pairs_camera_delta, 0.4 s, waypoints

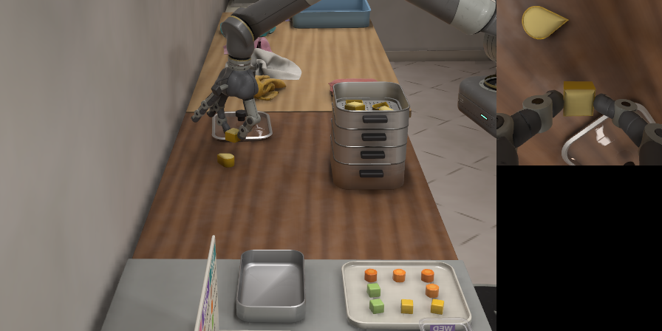R -38 -98 2096, -8 88 46, -77 -35 53, 30, tips 0 -28 176, 30 112 167, 0 25 178, -30 109 169. Base. Camera 788, -2 -92 -39

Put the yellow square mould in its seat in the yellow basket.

position x=+77 y=-63 z=-49 rotation rx=+0.6 ry=-9.0 rz=-2.5 grip=-15 thumb thumb_x=+0 thumb_y=+4 thumb_z=-1 index index_x=+0 index_y=-3 index_z=+2 middle middle_x=+0 middle_y=-6 middle_z=-2 ring ring_x=+0 ring_y=-5 ring_z=+3
